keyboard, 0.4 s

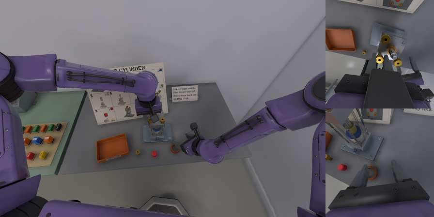R 97 630 300, -39 73 56, 82 0 57, 65. L -57 504 337, 0 100 0, 99 0 16, 22. Base. Head 6 51. Camera 685, 0 78 62, 100 0 0

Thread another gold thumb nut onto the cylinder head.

L> f1 e51 x22
